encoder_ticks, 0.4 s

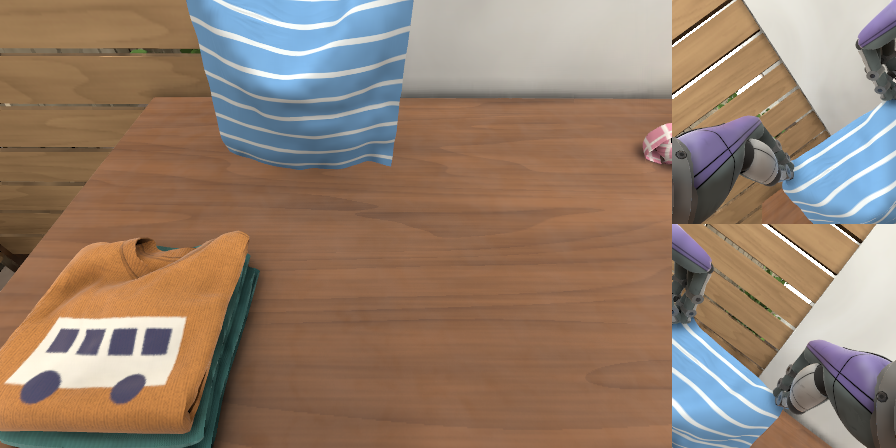R joints 146 35 -75 106 -119 87 -116, 597 -62 298, 34 3 -94, 94 8 34, 0, tips 14 41 124, 22 48 125, 4 49 125, -13 47 122. L joints 148 46 -77 108 65 -81 57, 599 132 298, 34 -4 -94, -94 9 -34, 0, tips 16 -43 125, 21 -52 126, 4 -48 126, -13 -47 122. Torso joints 251. Base. Head 0 49. Camera 209 0 350, 66 0 -75, 0 -100 0
3714,2441,1196,3252,689,3041,730,0,14,41,124,22,48,125,4,49,125,-13,47,122,3734,2575,1170,3279,2792,1131,2699,0,16,-43,125,21,-52,126,4,-48,126,-13,-47,122,251,0,0,2048,2048,2603

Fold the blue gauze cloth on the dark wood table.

3714,2441,1196,3252,689,3041,730,1,16,55,119,21,40,122,4,45,123,-13,48,122,3735,2575,1170,3279,2792,1131,2699,0,17,-57,119,20,-43,123,4,-43,124,-13,-47,122,251,-21,-56,2047,2047,2603
